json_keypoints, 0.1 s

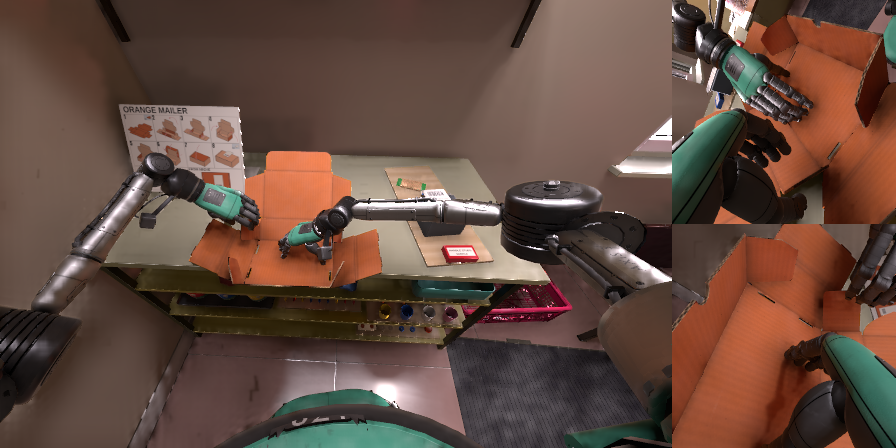R 480 34 15, 2 2 -100, 33 94 3, 96, tips 15 -11 122, 21 106 124, 4 107 125, -13 107 121, -28 105 102. L 557 195 97, 33 -11 -94, 35 94 2, 44, tips 15 -17 124, 21 -76 125, 4 -76 125, -12 -76 122, -28 -78 109. Base. Head -7 44. Camera 103 -11 549, 68 -9 -73, -12 -99 1
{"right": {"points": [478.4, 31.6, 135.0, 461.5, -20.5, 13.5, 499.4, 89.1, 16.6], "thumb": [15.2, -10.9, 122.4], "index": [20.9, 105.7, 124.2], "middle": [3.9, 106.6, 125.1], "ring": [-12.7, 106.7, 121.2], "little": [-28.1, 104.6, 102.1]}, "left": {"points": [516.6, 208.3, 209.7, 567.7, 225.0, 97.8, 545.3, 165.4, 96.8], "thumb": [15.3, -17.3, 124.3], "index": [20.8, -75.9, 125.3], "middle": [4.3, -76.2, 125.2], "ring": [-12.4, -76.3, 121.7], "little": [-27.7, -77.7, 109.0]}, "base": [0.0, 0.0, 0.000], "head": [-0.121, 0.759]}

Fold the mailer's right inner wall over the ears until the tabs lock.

{"right": {"points": [480.0, 34.0, 118.3, 459.5, -23.1, -0.4, 497.5, 86.5, -3.0], "thumb": [15.4, -7.6, 123.4], "index": [20.9, 105.8, 124.3], "middle": [2.1, 109.3, 126.2], "ring": [-12.6, 106.3, 122.0], "little": [-28.5, 104.5, 102.4]}, "left": {"points": [520.1, 210.0, 179.5, 569.8, 223.4, 67.4, 549.8, 170.1, 66.6], "thumb": [15.3, -23.3, 124.3], "index": [20.8, -73.1, 125.3], "middle": [4.3, -75.2, 125.2], "ring": [-12.4, -71.3, 121.7], "little": [-27.7, -73.7, 109.0]}, "base": [-0.1, 0.0, 0.000]}
